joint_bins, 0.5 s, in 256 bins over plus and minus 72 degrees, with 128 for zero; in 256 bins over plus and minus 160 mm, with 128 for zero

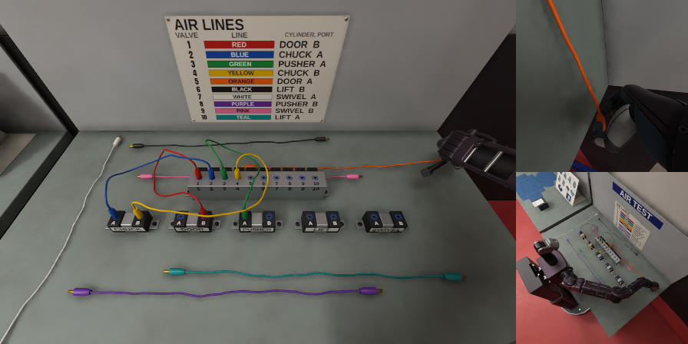R joints 81 56 -112 57 35 -39 33, 589 -552 32, -4 -69 -72, 100 -5 0, 4, tips 15 25 91, 15 47 92, 6 37 53, -8 34 48, -18 34 43. Torso joints 675. Base. Head 0 50. Camera 129 -4 532, 64 0 -77, 0 -100 0

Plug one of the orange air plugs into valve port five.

147 133 131 123 152 124 91 0 128 126 129 127 130 130 128 128 128 128 129 128 128 128 128 128 128 128 128 128 128
